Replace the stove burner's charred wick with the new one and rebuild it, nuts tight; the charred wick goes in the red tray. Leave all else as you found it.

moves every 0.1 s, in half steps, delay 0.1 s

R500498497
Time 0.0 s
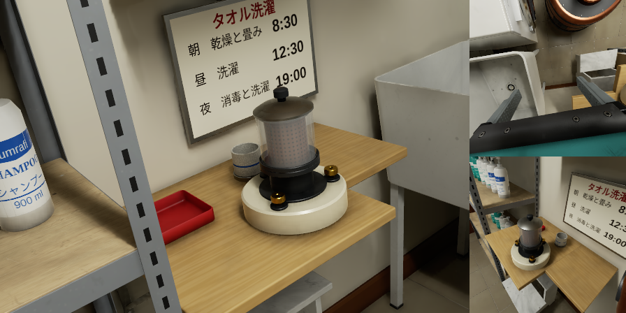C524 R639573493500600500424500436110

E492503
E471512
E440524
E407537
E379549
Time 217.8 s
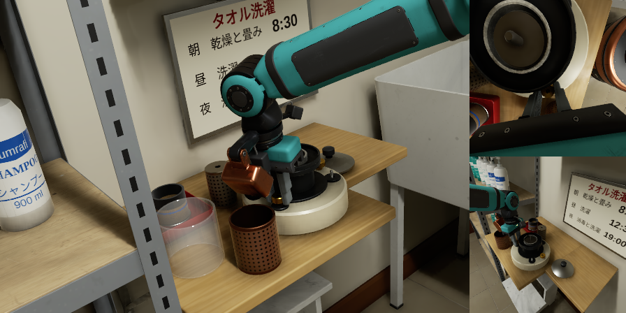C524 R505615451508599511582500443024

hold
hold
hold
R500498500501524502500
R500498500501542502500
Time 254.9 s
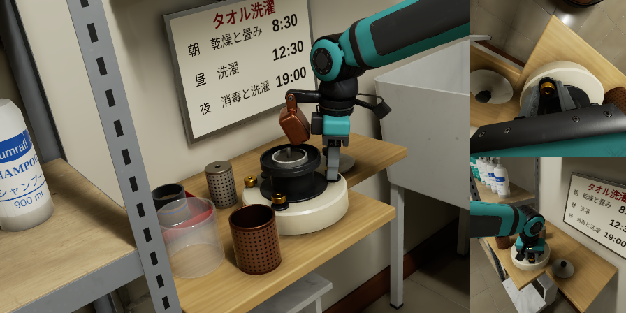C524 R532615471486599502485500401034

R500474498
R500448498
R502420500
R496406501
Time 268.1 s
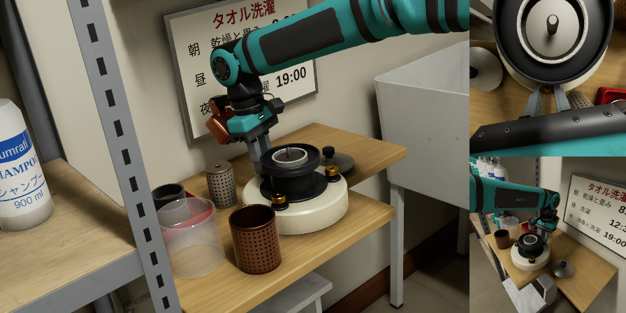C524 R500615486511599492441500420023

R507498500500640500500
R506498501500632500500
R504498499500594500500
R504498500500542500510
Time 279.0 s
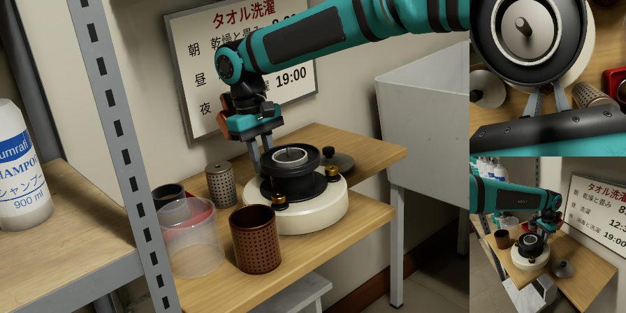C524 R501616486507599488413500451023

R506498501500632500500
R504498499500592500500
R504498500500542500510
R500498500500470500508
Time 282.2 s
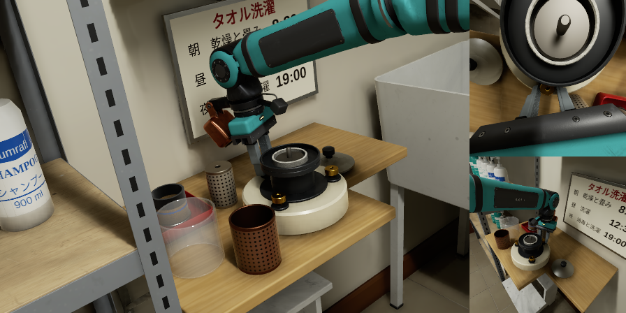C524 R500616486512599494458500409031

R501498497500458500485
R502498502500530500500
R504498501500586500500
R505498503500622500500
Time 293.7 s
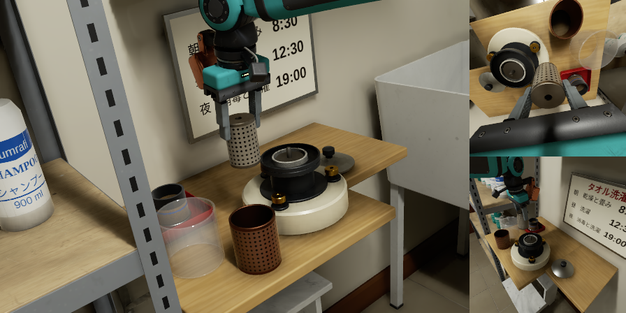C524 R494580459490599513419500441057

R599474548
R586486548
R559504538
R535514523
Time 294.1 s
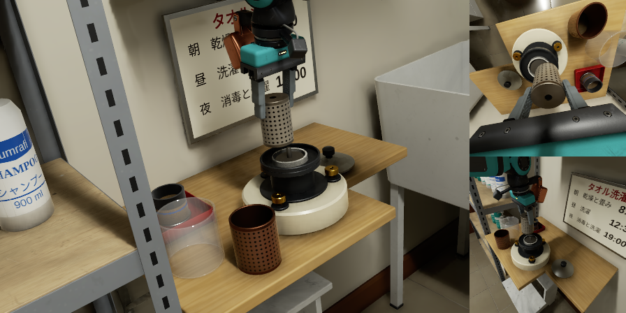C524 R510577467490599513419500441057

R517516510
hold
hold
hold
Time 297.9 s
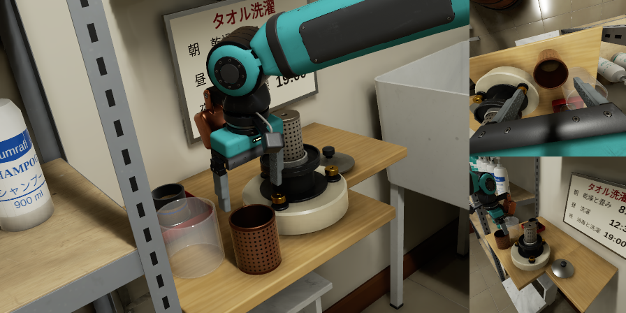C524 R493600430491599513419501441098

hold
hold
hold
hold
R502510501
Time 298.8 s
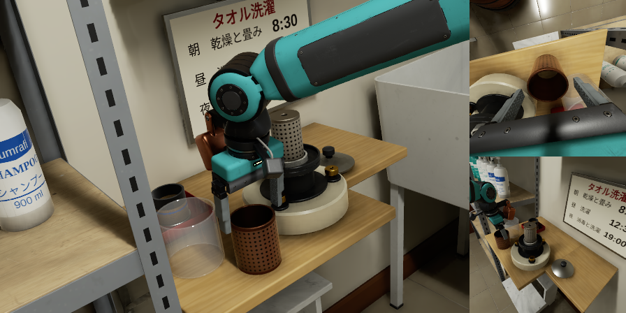C524 R492608428491599513419500441098

R503528500
hold
hold
R501500498
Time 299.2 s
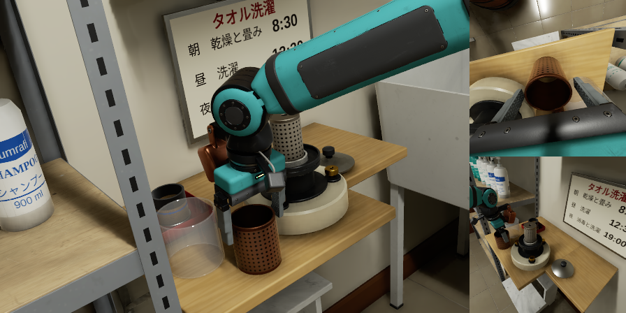C524 R492614428491599513419500441098

R501498498499500502468
hold
hold
hold
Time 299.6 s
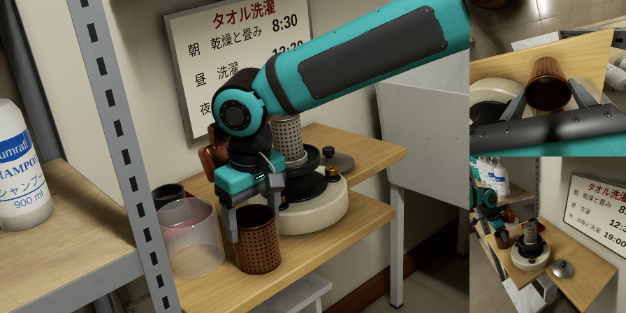C524 R492614428490599513419500441078

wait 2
R503480502
R505458506
R511426518
R518400530500500500500
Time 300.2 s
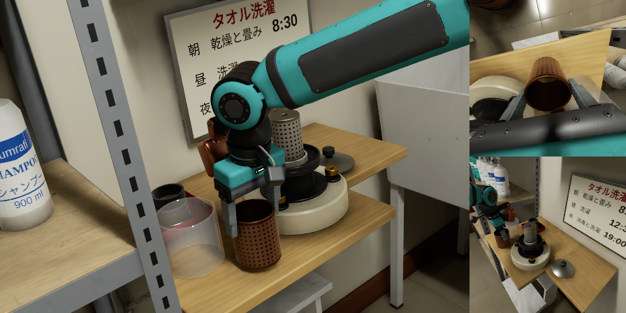C524 R492610429490599513419500441078

R525382541
R529376548
R530374554
R530374554
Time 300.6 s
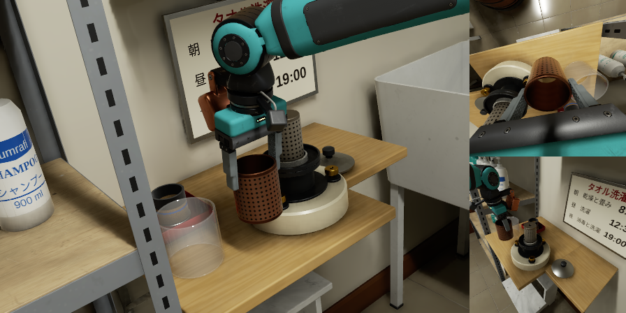C524 R496591436490599512419499441078

R530374554
R530376554
R528386550
R528400553
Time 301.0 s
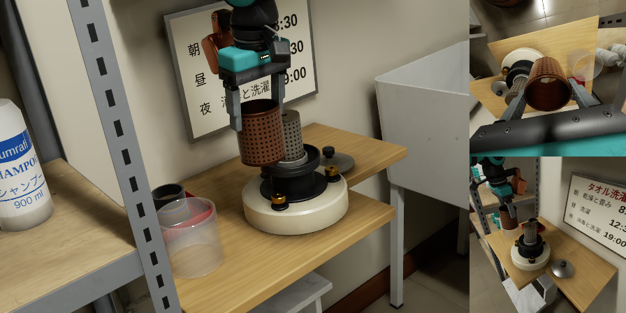C524 R500570446490599512419499441078

R536430563
R545456580
R550480591
R548492590
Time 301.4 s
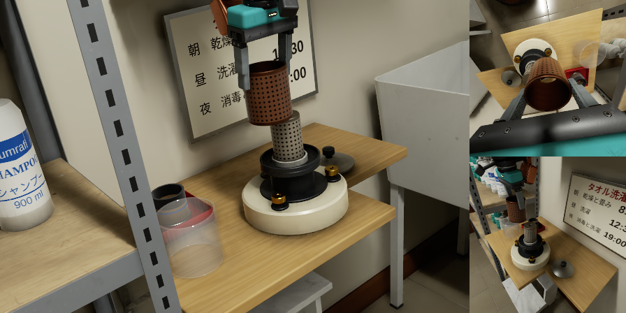C524 R507558457490599512419499441078

R538508567
R524518542
R513514519
R505506506
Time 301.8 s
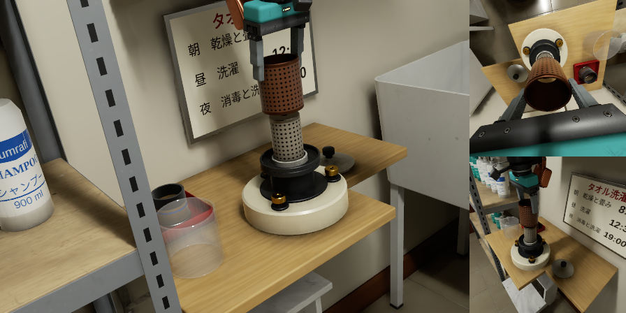C524 R512560469490599512419499441078

hold
hold
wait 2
R501508498
R501520496
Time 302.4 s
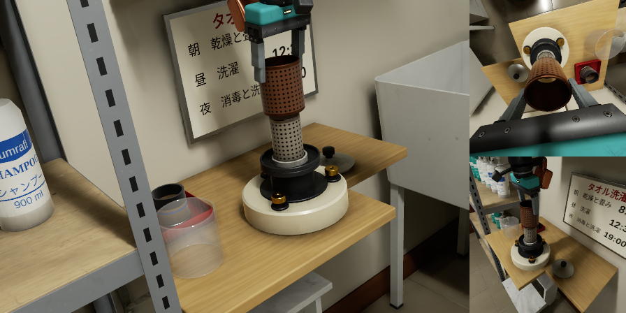C524 R513561469490599513419500441078

R501530496
R501536498
R501548498
R501562498
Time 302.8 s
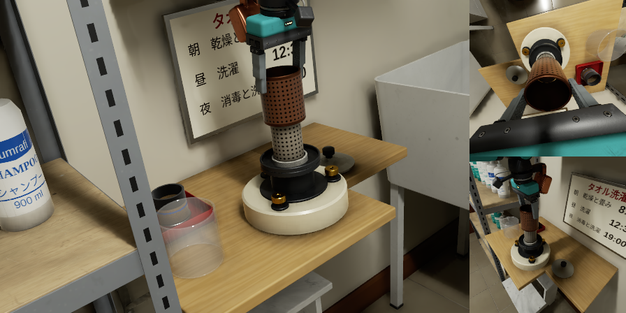C524 R512567469490599513419500441078

R501570498
R503574500
R503566500
R501554498
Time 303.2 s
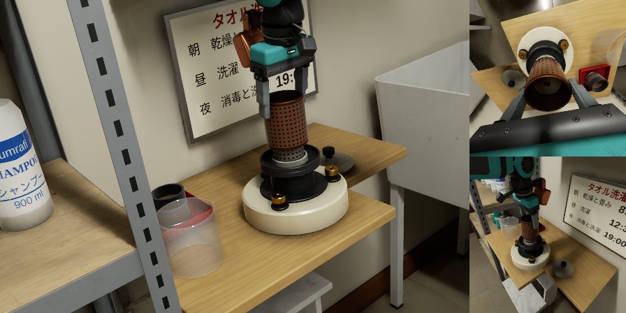C524 R512578469491599512419500441078

R501538498
R502528497
R501514498
hold
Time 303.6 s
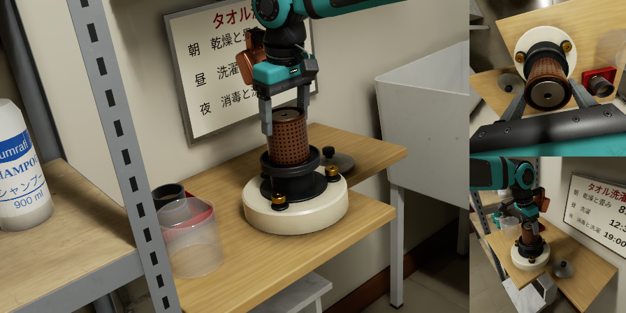C524 R512586469490599513419500441078

hold
R503500500500500500519
hold
hold
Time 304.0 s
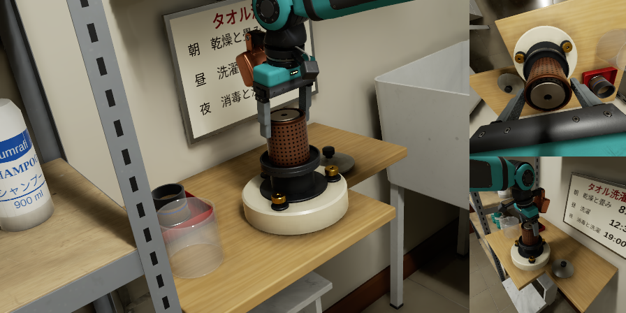C524 R512587469490599513419500441096

R501498498
R501494498
R501480498
R501462498
R496442495
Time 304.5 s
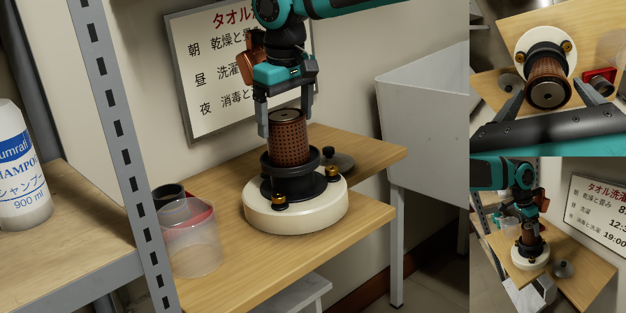C524 R512585469491599513419500441097

R485434489
R463446473
R437466457
R415486440
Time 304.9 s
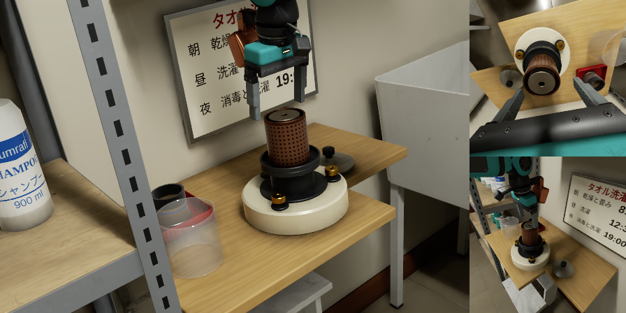C524 R509576466491599513419500441097

R402496431500500500512
R397512424
R397524425
R403546429
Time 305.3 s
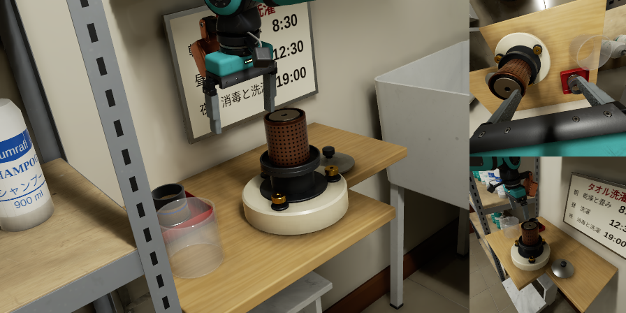C524 R492576455491599513419500441109

R408562436
R413576439
R418578440
R422578443
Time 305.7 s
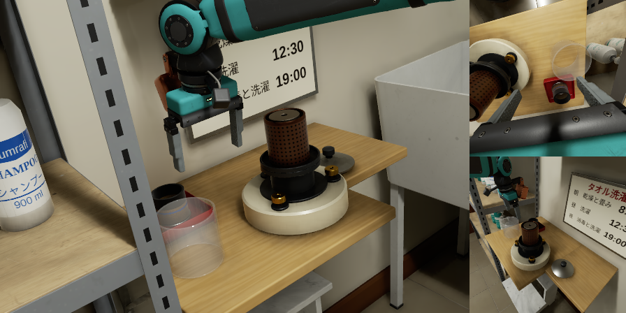C524 R475587444491599513419501441109

R429570448
R448562462
R469548478
R490528490
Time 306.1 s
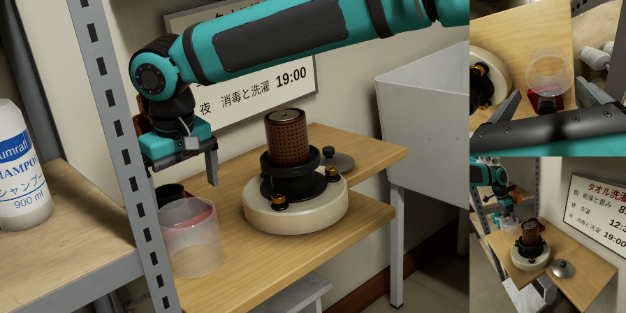C524 R464599436491599513419500441109

hold
hold
hold
hold
R512502487
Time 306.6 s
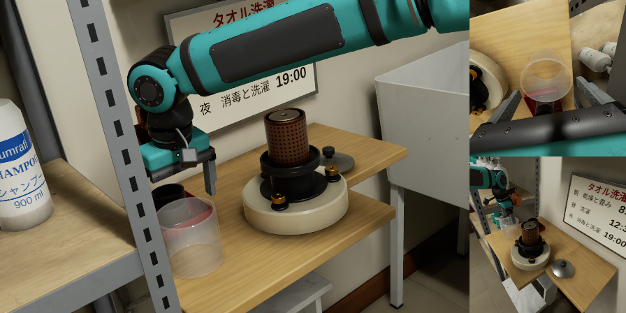C524 R463603435491599513419500441109

R523510475
R524524473
R517538483
R502540501
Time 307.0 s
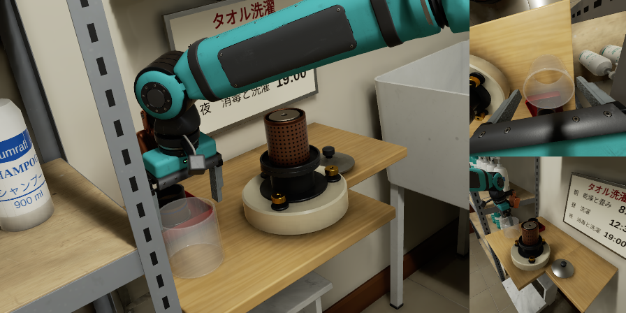C524 R465605431491599513419500441109

R491534516
R486522522
R486514522
R491504516
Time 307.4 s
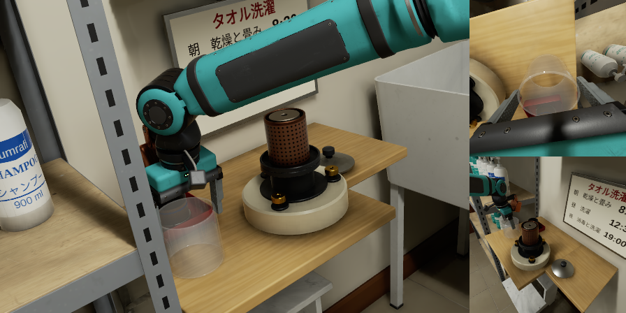C524 R464612434491599513419500441109

hold
hold
hold
R503498500500500500487
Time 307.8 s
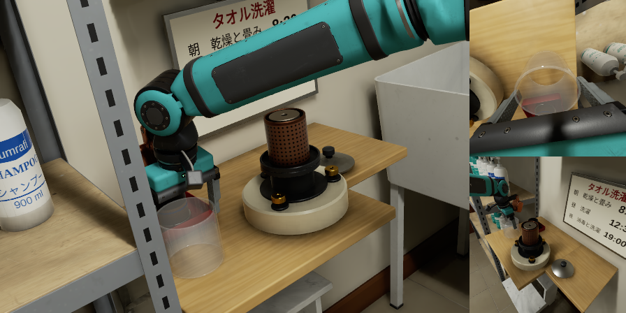C524 R463612435491599513419500441109

hold
hold
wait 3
R504480501
R509460504
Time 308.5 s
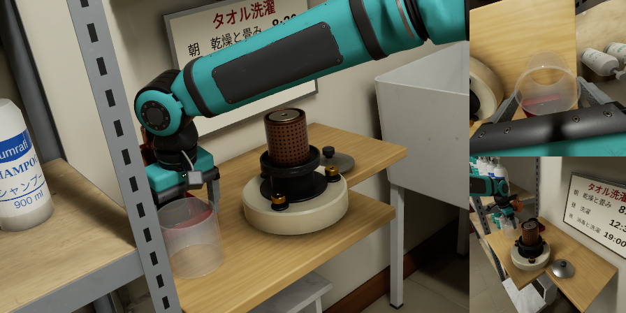C524 R463612435491599513419500441108

R521428513
R536404522
R549388531
R557384537
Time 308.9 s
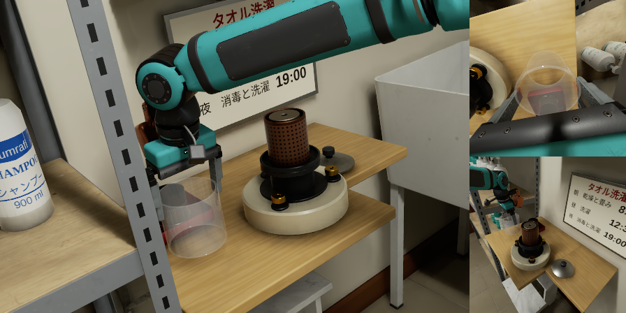C524 R466600438491599513419500441108

R561384542
R564384542
R564384542
R562384540
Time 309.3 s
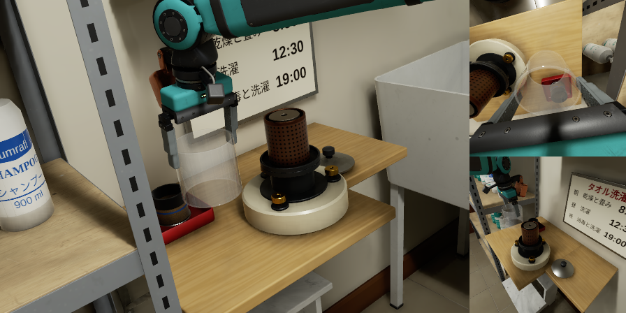C524 R477581445491599512419500441108

R562386540
R562392540
R567410544
R573432546
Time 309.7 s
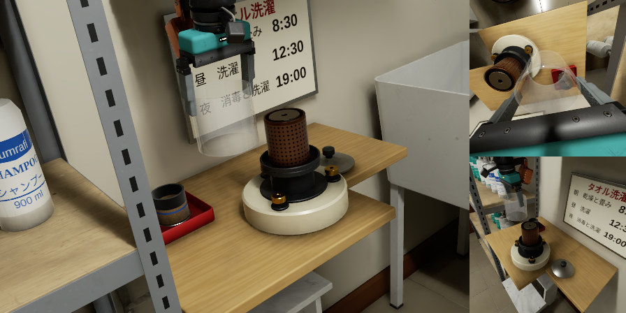C524 R487562452491599512419500441108

R587460557
R597480564
R599492565
R589496558
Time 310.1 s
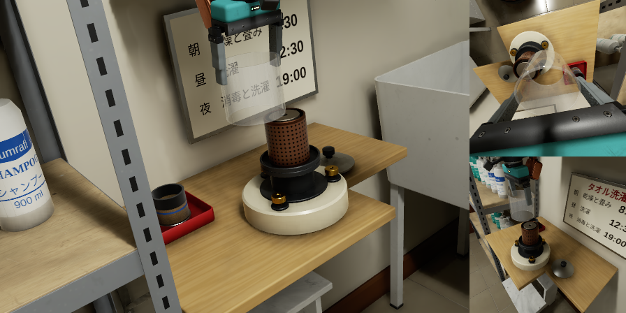C524 R502556462491599512419500441108

R564508542
R538516526
R519514511
R509506501
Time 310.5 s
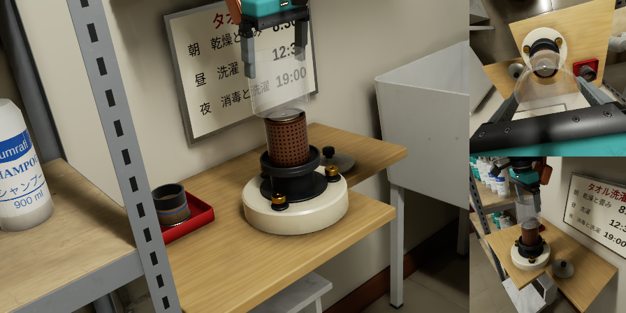C524 R512558469491599512419500441108

hold
hold
hold
R501506498
R501518498
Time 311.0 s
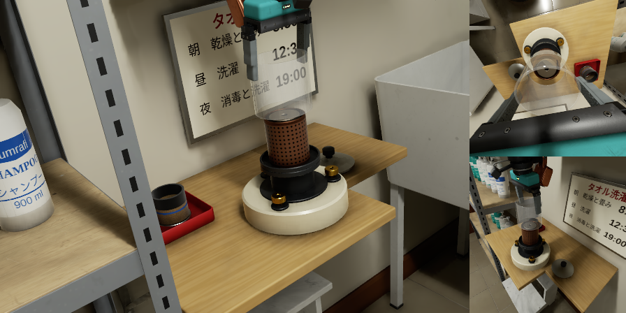C524 R512559469491599513419500441108

R501530498
R501536498
R502548497
R501560498
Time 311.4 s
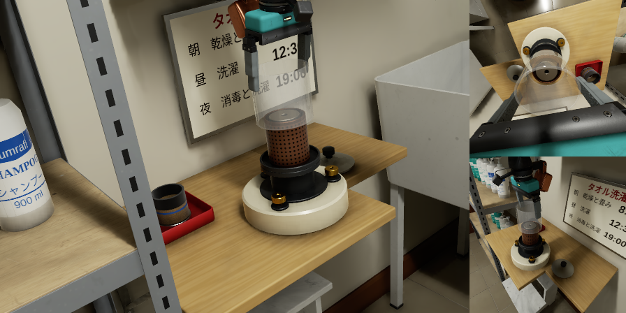C524 R512565469491599513419500441108

R503570500
R503572500
R503562500
R502552497
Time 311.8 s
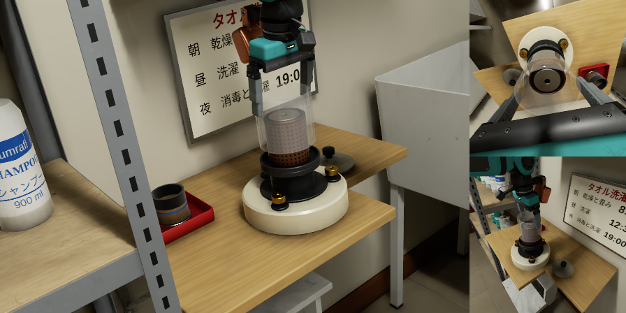C524 R512577469491599513419500441108

R502538497
R501526498
R501514498
hold
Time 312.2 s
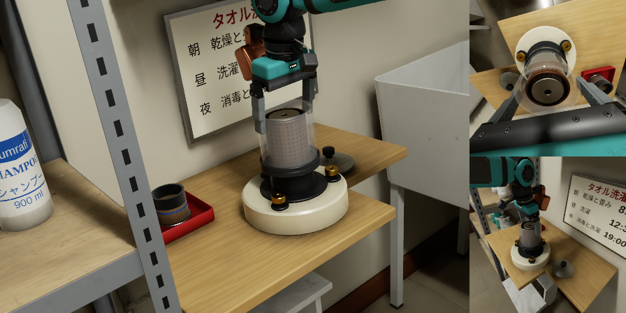C524 R512584469491599513419500441108

hold
hold
R503500500500500500510
hold
R503490500
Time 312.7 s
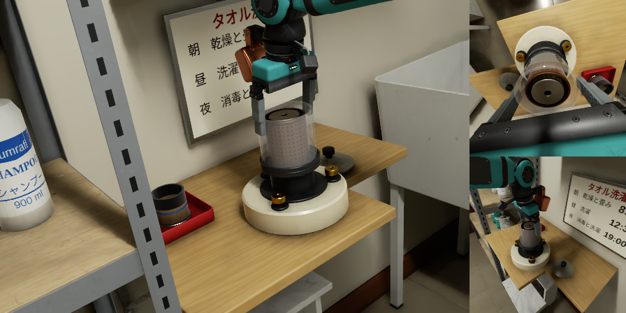C524 R512585469491599513419500441110

R501472498
R504450498
R510434500
R529436501
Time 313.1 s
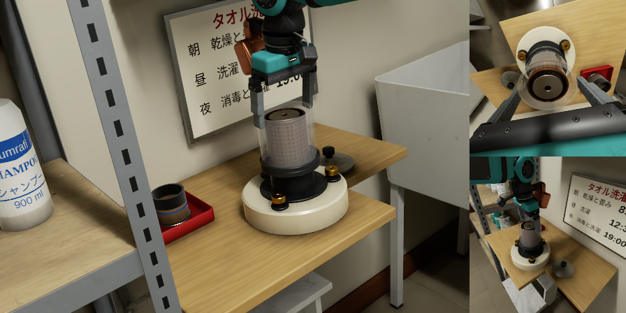C524 R513580469491599513419500441110

R555454503
R586474508
R610488516
R618494532500500500460
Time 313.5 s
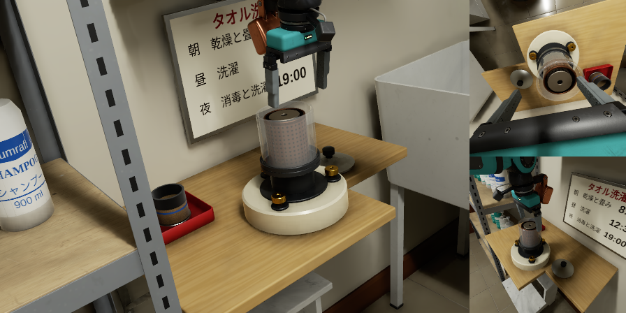C524 R520573470491599513419500441110

R611498549500500500460
R590506566500500500460
R565514580501500498467
R539534583501500498500
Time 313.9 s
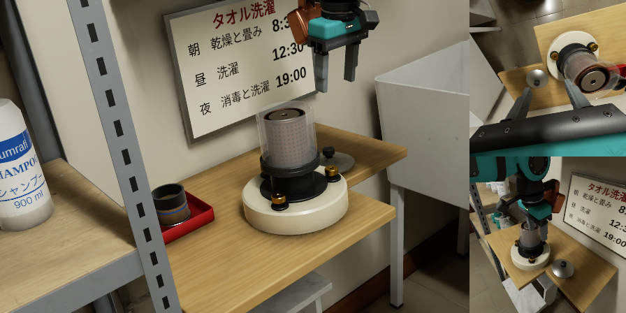C524 R540573479490599512419499441054

R517560579
R501586570
R491602563
R485608561
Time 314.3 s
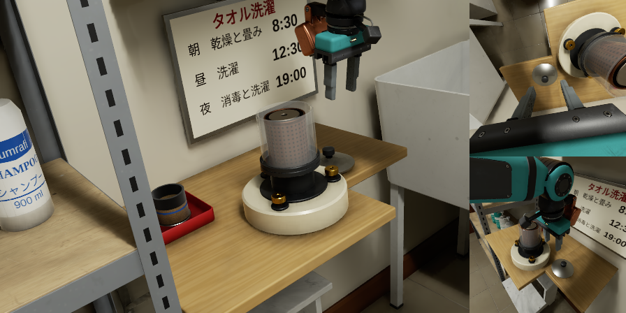C524 R543584493491599512419500441050

R482612561
R478608561
R476600559
R479586549
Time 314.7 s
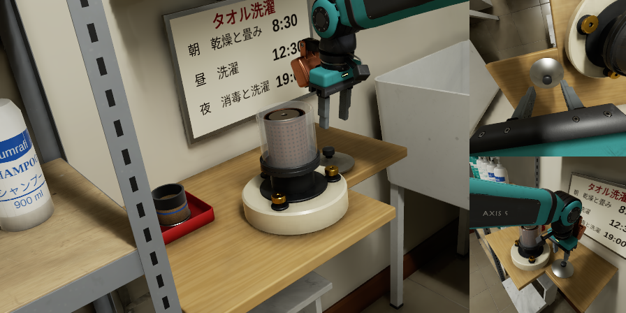C524 R540603504491599512419500441050

R486568532
R493544517
hold
hold
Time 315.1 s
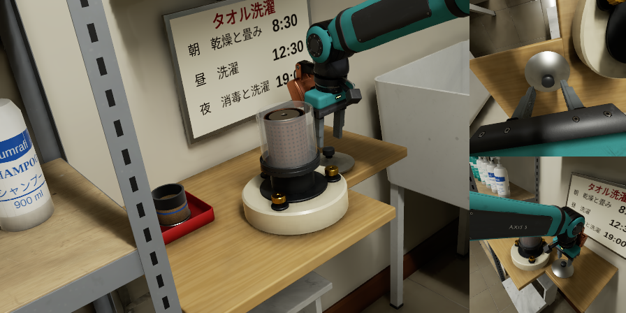C524 R537615509491599512419500441050

hold
hold
hold
R500498497
hold
R498498496
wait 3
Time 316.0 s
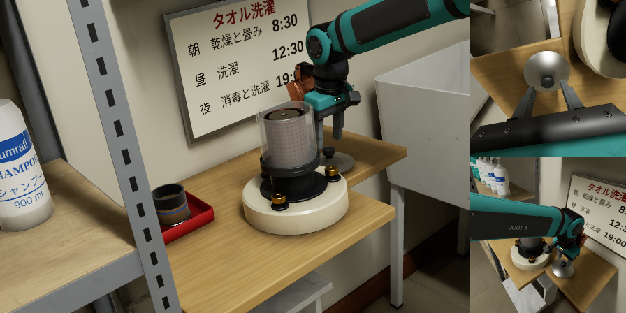C524 R537615509491599513419500441050

R500514500
R500528500
R498538499
R500532497
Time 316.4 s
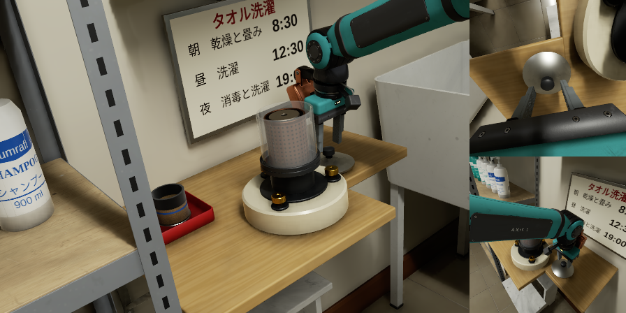C524 R537618509491599513419500441050

R500520497
R501508498
hold
hold
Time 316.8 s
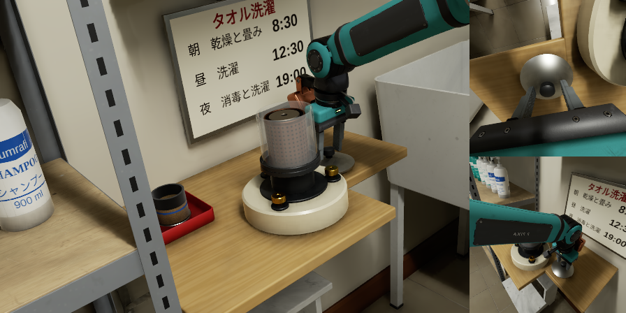C524 R537622509491599513419500441050

R501498498500500500466
hold
hold
hold
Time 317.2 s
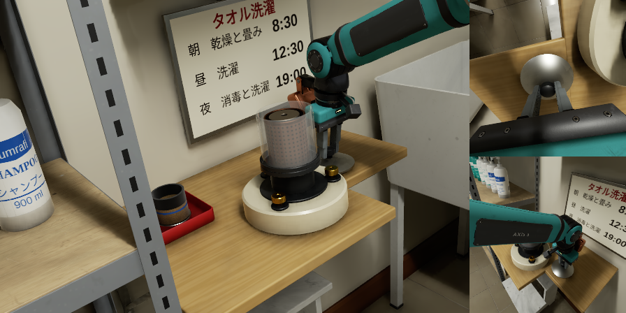C524 R537622509491599513419500441027

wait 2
R500478497
R502456494
R510422480
R517400463
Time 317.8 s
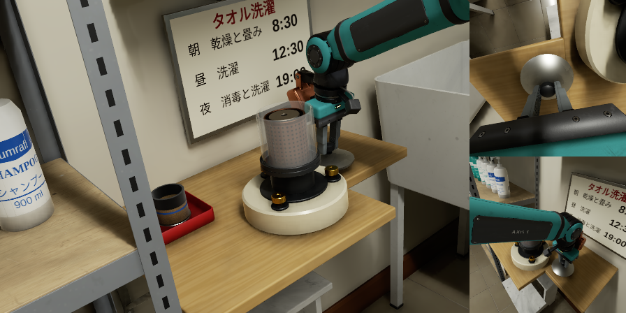C524 R537618509491599512419500441027

R524386443
R526384430
R525382424
R521382424
